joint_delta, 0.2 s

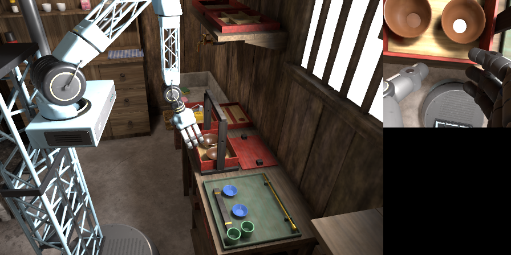R joints -38 50 -3 133 26 -22 90, 505 249 145, 35 1 -94, 19 -98 6, 59, tips 0 -42 176, 30 40 178, 0 40 178, -30 40 178. Torso joints 740. Base. Camera 448 -827 937, 4 83 -56, 100 -5 -1

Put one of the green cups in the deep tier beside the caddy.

R584500510526430469485501t500500500i500500500m500500500r500500500 B500500500
